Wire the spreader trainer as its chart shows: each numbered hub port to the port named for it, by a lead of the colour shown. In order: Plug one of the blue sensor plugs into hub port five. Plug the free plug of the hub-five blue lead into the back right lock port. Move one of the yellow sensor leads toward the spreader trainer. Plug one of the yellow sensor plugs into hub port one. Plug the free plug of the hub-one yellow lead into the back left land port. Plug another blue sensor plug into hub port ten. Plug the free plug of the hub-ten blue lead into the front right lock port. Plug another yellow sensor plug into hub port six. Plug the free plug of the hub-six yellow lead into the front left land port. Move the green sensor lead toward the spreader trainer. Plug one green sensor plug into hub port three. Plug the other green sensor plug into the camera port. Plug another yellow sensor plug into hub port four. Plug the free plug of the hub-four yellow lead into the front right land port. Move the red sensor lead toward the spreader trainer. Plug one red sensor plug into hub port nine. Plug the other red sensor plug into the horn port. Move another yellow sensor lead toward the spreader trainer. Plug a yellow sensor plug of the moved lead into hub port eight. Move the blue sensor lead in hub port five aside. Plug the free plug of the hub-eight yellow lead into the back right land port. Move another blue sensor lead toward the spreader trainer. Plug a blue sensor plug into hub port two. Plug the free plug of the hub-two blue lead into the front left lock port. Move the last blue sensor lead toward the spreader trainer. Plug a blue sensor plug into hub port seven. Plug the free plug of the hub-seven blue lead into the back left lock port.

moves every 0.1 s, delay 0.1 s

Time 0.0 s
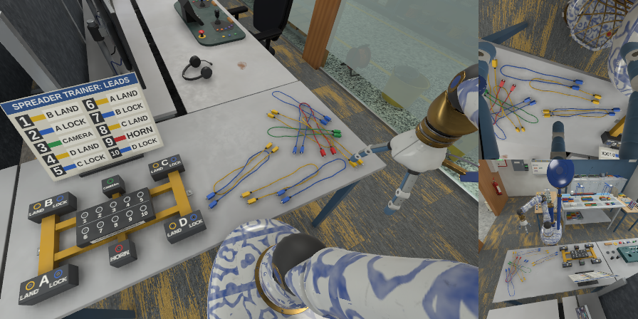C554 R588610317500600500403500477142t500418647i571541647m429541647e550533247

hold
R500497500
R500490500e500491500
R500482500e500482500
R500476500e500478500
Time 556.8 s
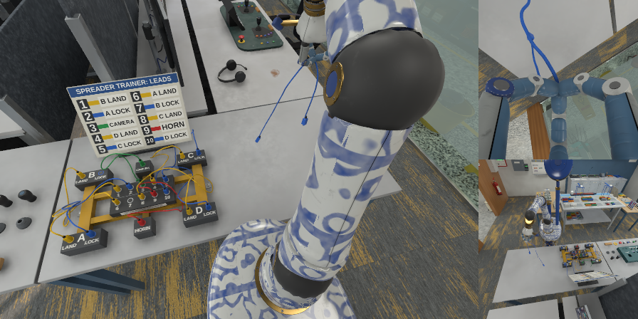C554 R553580394527593525568464564000t500492633i507504633m494505633e535531298

B500516500
hold
hold
hold
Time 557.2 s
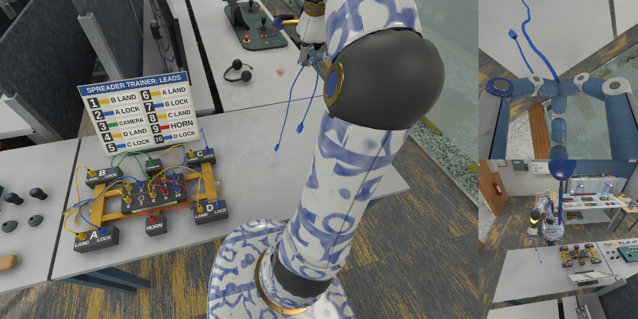C554 R553580394527593525568464564000t500492633i507504633m494505633e535531298

hold
hold
hold
hold
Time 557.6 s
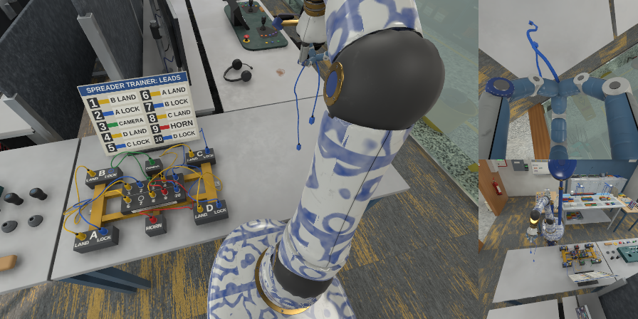C554 R553580394527593525568464564000t500492633i507504633m494505633e535531298

hold
R502501498499500501500
R504502496
R506503493498500503500
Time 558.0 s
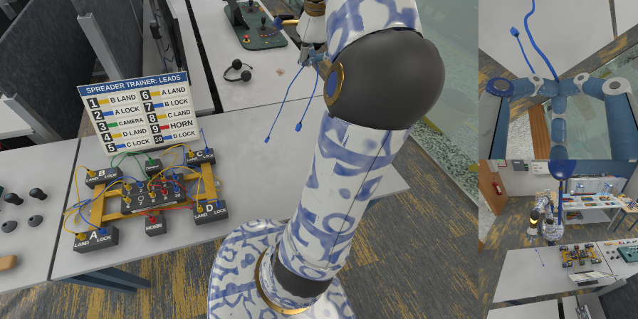C554 R553580393526593524568464564000t500492633i507504633m494505633e535531298

R509504491496500504500
R512507488495500505500
R515510485494499507500
R516515483493498507500
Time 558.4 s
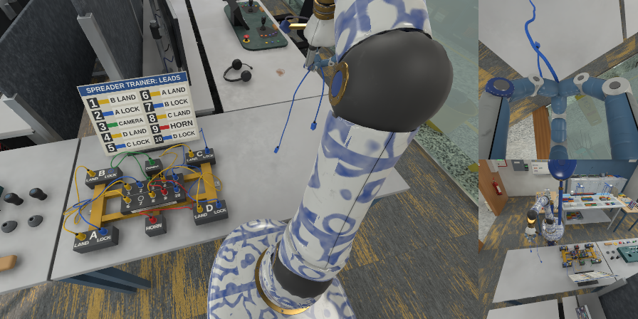C554 R557582389521596520570471565000t500492633i507504633m494505633e536531297

R516520483493497507500
R515526483493495507500
R515530483492494507500
R510534486493492506500
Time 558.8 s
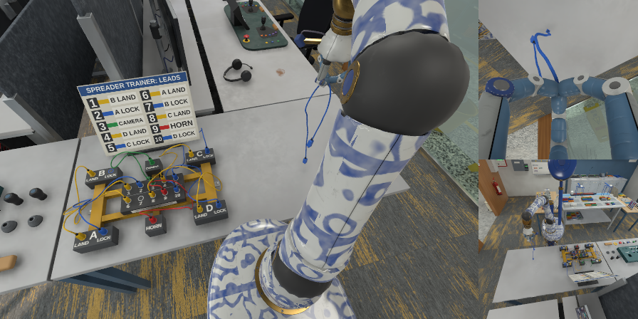C554 R563591382510599511569486571000t500492633i507504633m494505633e539531296

R504537489494490505500
R497539492495489504500
R491540496496488503500
R484541500498486501500
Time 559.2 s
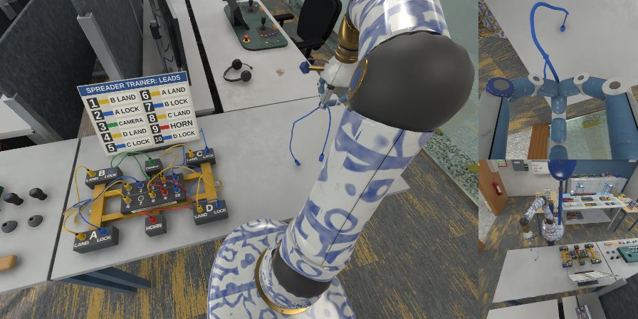C554 R565607376501600502559498581000t500492633i507504633m494505633e542532298

R477542503499485500500
R471541505500485500500
R468539507500485500500
R464538508501484500500
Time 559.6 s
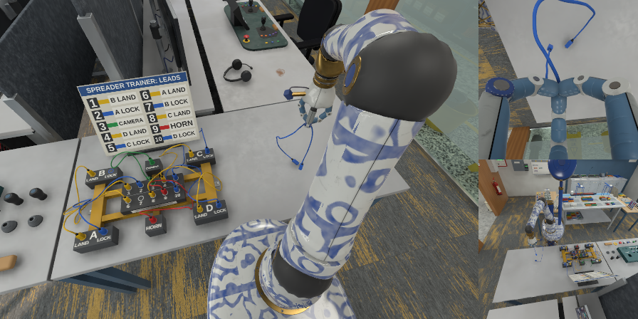C554 R556625377500600499540500592000t500492633i507504633m494505633e542534303

R462537508501484500500
R462537508500485501500
R463538508500485501500
R463539508501485500500
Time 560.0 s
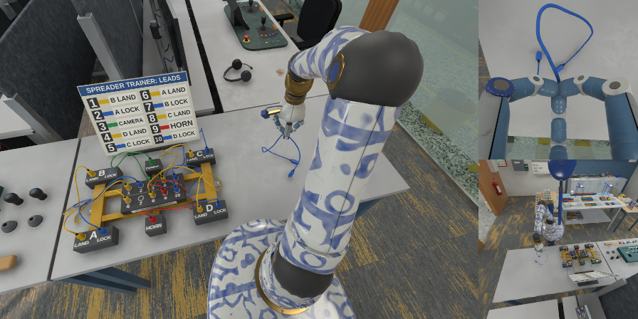C554 R540642381500600499518501598000t500492633i507504633m494505633e540538312

R464539508501485500500e496516526
R466538508501485501500
R468538508501486501500
R470537507501487500500
